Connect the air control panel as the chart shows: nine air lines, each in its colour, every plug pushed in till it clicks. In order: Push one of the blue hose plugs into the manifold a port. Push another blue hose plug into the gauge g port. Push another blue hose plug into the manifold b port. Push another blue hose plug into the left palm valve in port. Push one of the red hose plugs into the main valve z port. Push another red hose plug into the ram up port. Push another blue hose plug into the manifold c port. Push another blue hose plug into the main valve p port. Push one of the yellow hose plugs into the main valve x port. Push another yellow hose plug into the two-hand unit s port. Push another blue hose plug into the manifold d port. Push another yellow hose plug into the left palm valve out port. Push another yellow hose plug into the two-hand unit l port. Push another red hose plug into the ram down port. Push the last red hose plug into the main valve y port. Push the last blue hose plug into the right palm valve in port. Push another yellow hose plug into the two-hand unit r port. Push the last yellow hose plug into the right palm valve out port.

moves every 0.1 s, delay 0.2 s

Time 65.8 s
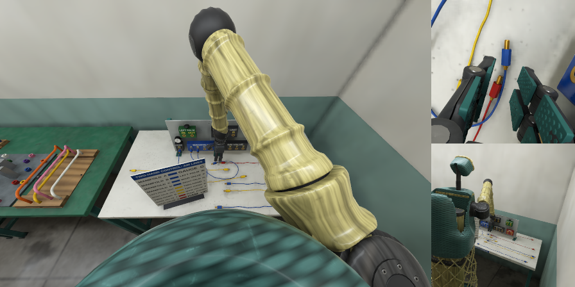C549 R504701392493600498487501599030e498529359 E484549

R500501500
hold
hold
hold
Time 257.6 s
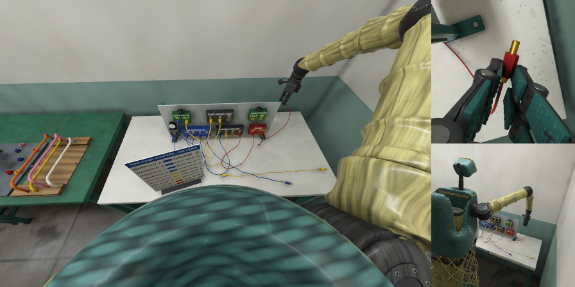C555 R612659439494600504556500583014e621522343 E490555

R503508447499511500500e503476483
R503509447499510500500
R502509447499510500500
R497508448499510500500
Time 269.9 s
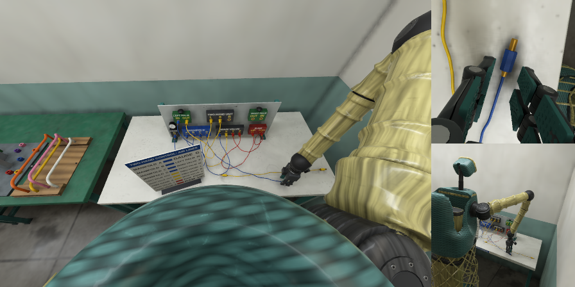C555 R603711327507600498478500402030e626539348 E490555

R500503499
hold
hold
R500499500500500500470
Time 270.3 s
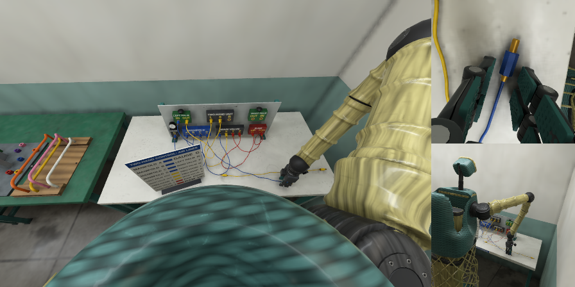C555 R603714327507600498478500402030e627541348 E490555

hold
hold
hold
hold
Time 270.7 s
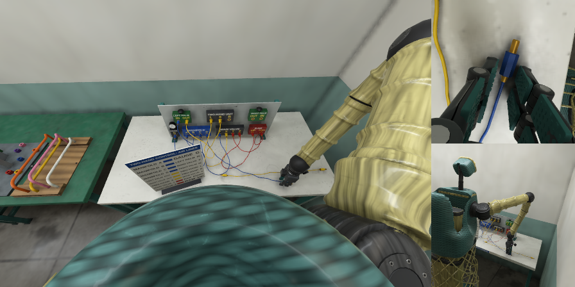C555 R603714327507600498478500402014e627541348 E490555

hold
R499490501
R498479502500499500500
R495475504500496500500
R493476507500492500500
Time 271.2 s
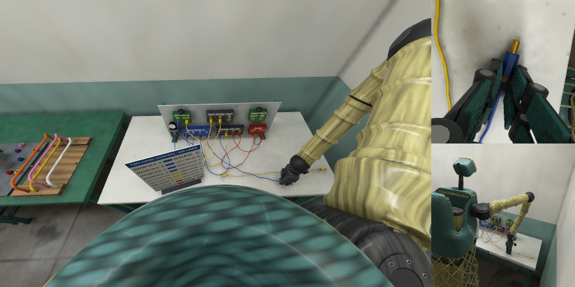C555 R603711327506600498479500402014e626536347 E490555

R492477511500487500500
R491478514500484499500
R490479515500482499500
R489479515500482500500
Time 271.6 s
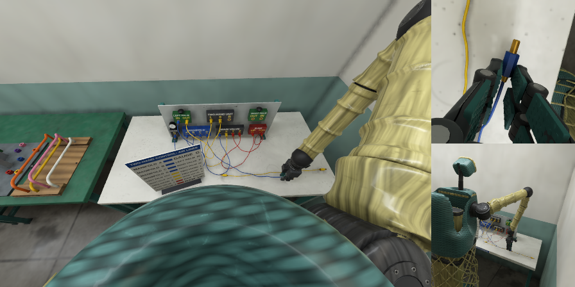C555 R600700331506600500494500400014e615524349 E490555

R488480515499482500500
R488480516500482500500
R488481517500482500500
R489481517500482500500
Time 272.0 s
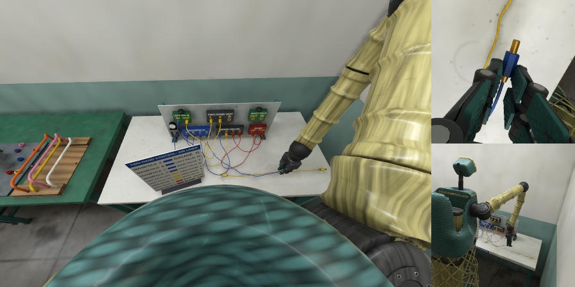C555 R596691338507600501522500402014e600514351 E490555

R489481517500482500500
R488480517500482500500
R488481517500482500500
R488481517500482500500
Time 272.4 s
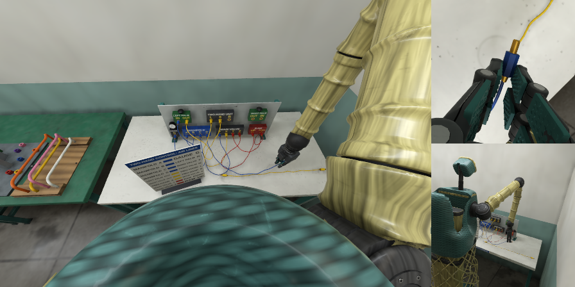C555 R591683346506600503548500412014e588504350 E490555

R489481516500482500500
R489481516500482500500
R488481517500482500500
R488481517500482500500
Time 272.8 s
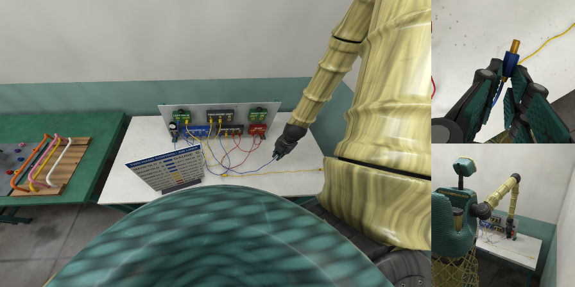C555 R586675353505600505571500429014e578496346 E490555

R488481517500482500500
R488481516500483500500
R489481517500483500500
R489481517500482500500
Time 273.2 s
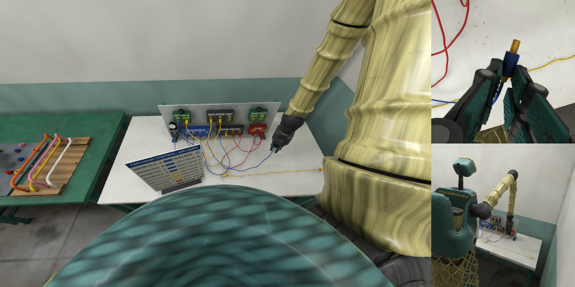C555 R581666361504600506587500451014e572489341 E490555

R488482518500482501500
R488484519500482501500
R490488520500482500500
R491492521500484500500
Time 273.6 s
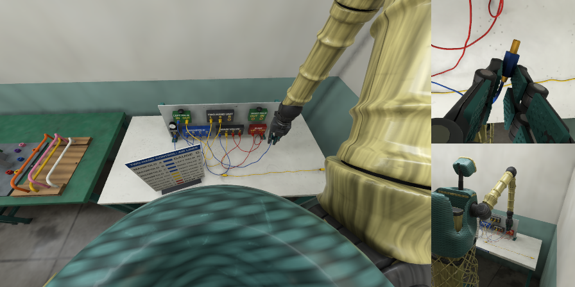C555 R576658369501600507597500477014e571483336 E490555

R492497520500486500500
R495502517500489500500
R498506513501494500500
R499506510
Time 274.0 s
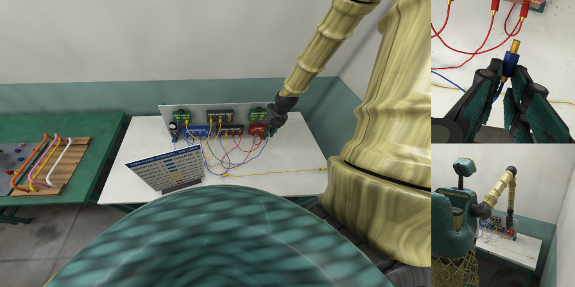C555 R572655377500600506600500501014e572484337 E490555

R499504505
R499501501500500500500
R499499500
hold
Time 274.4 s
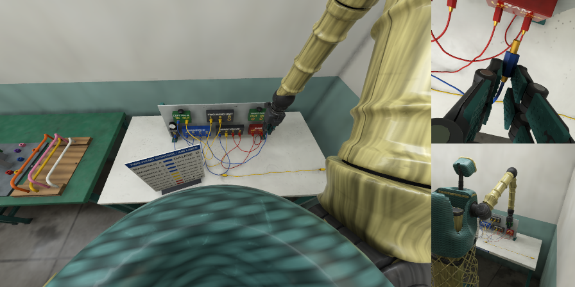C555 R572658381500600507600500504014e572486339 E490555

hold
hold
R497499508
R495499516
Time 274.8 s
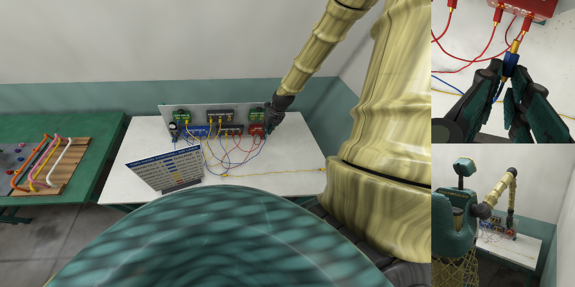C555 R571658381500600507600500504014e572486339 E490555

R495500519
R496500518
R497499515
R498499512
